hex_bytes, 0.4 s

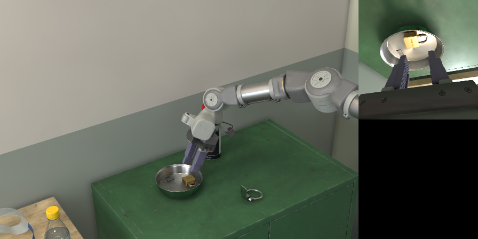R 5 967 1443, -37 91 -20, 48 0 -88, 39. Camera 1053, -2 49 87, 100 3 0

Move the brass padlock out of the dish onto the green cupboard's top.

8087CB8077E57FB7F795C
